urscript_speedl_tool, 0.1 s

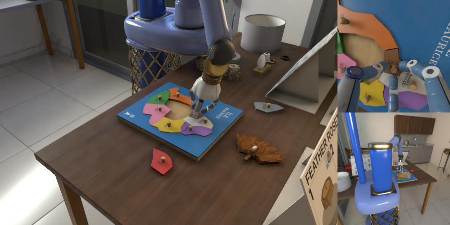R 101 553 783, -18 95 24, 59 30 -75, 23, tips 0 -20 147, 17 9 146, -17 9 146. Base. Camera 602, 0 58 81, 100 0 0

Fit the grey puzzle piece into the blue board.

speedl(in_tool([0.063, -0.008, -0.097, -0.12, 0.07, 0.16]), a=5)
rq_move(213)
set_thumb([0.000, 0.000, 0.000])
set_index([0.000, 0.000, 0.000])
set_middle([0.000, 0.000, 0.000])
set_base([0.000, 0.000, 0.00])
